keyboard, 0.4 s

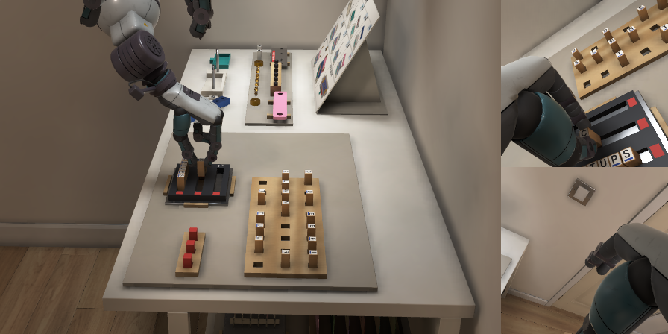R -132 246 900, 0 100 0, 98 0 -21, 119, tips 21 -14 152, 30 130 154, 6 130 155. L -110 693 1414, 1 100 1, -100 1 -5, 1, tips 21 -43 153, 24 -73 155, 9 -56 78. Camera 768, 0 45 89, 100 1 0

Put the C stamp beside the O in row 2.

L> a1 f10 w2 x1
